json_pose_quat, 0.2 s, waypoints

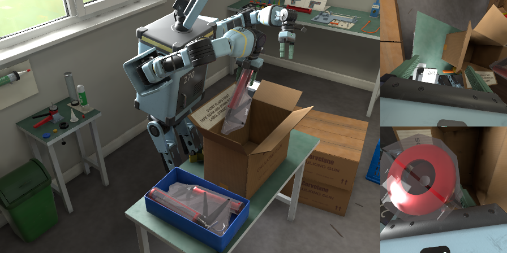R 368 4 479, -15 -8 -99, 99 2 -15, 59. L 424 394 460, 22 -42 -88, -10 -91 41, 110. Base. Camera 1005 -1401 1293, -46 68 -57, 84 54 -3
{"right": {"position": [0.368, 0.004, 0.479], "rotation": [0.027, -0.695, -0.714, 0.079], "gripper": 0.059}, "left": {"position": [0.424, 0.394, 0.460], "rotation": [0.215, 0.969, -0.023, 0.120], "gripper": 0.110}, "base": [0.000, 0.000, 0.000]}

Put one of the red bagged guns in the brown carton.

{"right": {"position": [0.367, 0.003, 0.476], "rotation": [0.023, -0.694, -0.715, 0.082], "gripper": 0.049}, "left": {"position": [0.423, 0.394, 0.460]}, "base": [0.000, 0.000, 0.001]}
